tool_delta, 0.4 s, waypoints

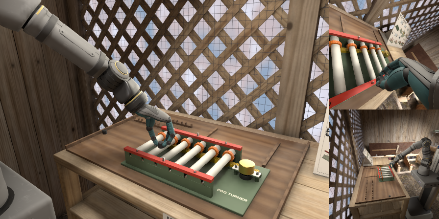R -24 311 611, 2 100 -2, 100 -2 -9, 11, tips 12 28 105, 18 52 105, 3 51 105. Base. Camera 1300, -1 34 94, 100 4 0

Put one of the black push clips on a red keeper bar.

R497507520500499502489t501508498i499495498m500497499 B500500500
